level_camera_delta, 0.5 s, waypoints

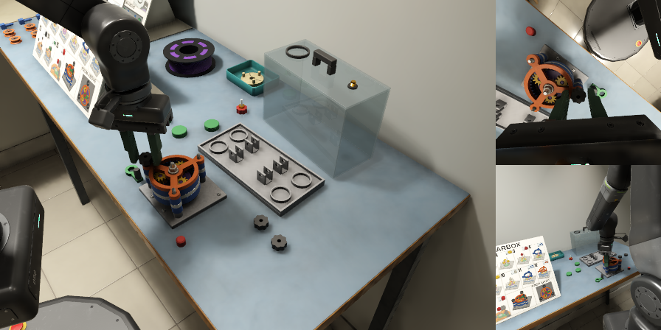R -188 481 546, 0 100 0, -99 0 15, 32. Base. Camera 567, -1 68 73, 100 1 0

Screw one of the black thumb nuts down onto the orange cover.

R500500499500377500500 B499500500
